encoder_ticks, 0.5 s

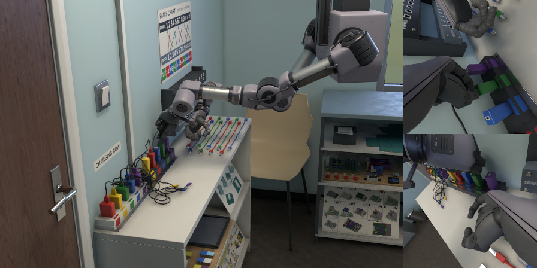R joints 28 -9 79 39 -84 25, 578 -13 91, -35 79 -51, 92 19 -35, 10, tips 16 29 109, 22 64 109, 5 43 74, -11 40 66, -27 38 59. L joints 55 -16 40 20 -61 -104, 746 20 107, 62 7 -78, 8 99 15, 0, tips 20 -35 124, 21 -49 119, 5 -43 114, -11 -33 67, -26 -32 61. Torso joints 457. Base. Camera 672 1863 785, -5 -94 -34, -100 6 -3
2369,1941,2944,2488,1088,2336,10,16,29,109,22,64,109,5,43,74,-11,40,66,-27,38,59,2671,1864,2500,2278,1350,866,0,20,-35,124,21,-49,119,5,-43,114,-11,-33,67,-26,-32,61,457,0,0,2048

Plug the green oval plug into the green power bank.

2369,1940,2946,2488,1087,2337,10,16,29,108,22,64,109,5,43,74,-11,40,65,-27,38,59,2676,1865,2493,2280,1352,865,0,26,-73,104,19,-31,109,5,-41,113,-11,-33,67,-26,-33,60,457,0,0,2048
